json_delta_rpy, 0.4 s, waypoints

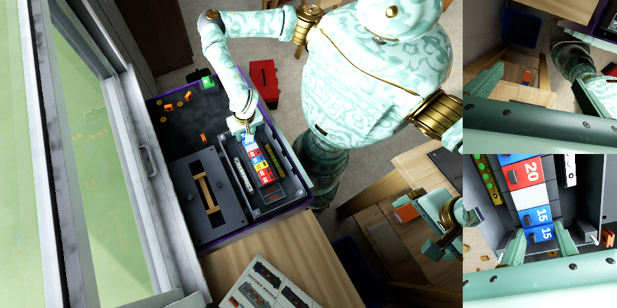R 410 -147 89, 0 1 -100, 96 -29 0, 43. L 347 368 303, -2 0 -100, -23 -97 0, 110. Base. Camera 676 194 907, -20 -35 -91, -77 63 -8

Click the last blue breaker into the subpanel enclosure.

{"right": {"position": {"x": 0.2, "y": 0.1, "z": -8.0}, "grip": 0.30}}
